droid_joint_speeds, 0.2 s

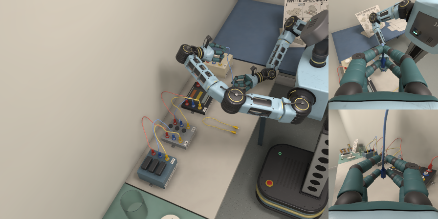R joints 62 51 -113 118 -87 -44 -122, 432 -6 138, 61 78 11, 79 -60 -13, 8, tips 19 -12 131, 19 13 131, -19 13 131, -19 -13 131. L joints 104 26 -86 53 -19 103 -168, 479 55 430, -52 -74 -43, -82 57 0, 0, tips 19 3 131, 19 -6 131, -19 -11 130, -19 10 130. Torso joints 683. Base. Camera 1 1263 1615, 38 -51 -77, -88 -45 -13

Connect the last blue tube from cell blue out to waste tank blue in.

[0.00, 0.00, 0.00, 0.00, 0.00, 0.00, 0.00, 1.00, 0.000, 0.016, 0.000, 0.000, -0.015, 0.000, 0.000, 0.001, -0.001, 0.000, -0.001, -0.002, 0.00, 0.00, 0.00, 0.00, 0.00, 0.00, 0.00, 1.00, 0.000, 0.000, 0.000, 0.000, 0.000, 0.000, 0.000, 0.000, 0.000, 0.000, 0.000, 0.000, 0.000, 0.000, 0.000, 0.00]
